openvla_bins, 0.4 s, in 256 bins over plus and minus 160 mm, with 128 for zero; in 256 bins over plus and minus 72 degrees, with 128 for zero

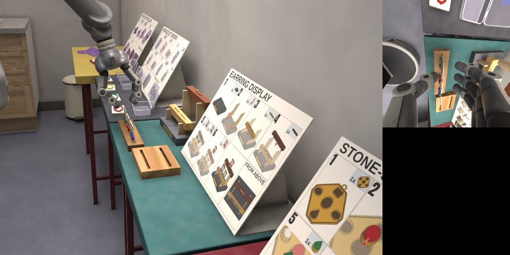R -228 -95 1316, 27 92 27, 92 -33 22, 36, tips 0 -31 176, 30 28 178, 0 29 178, -30 29 178. Base. Camera 1338, 4 -92 -38

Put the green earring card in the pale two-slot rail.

128 129 129 128 128 128 61 128 128 128 128 128 128 128 128 128 128 128 128 128 128 128
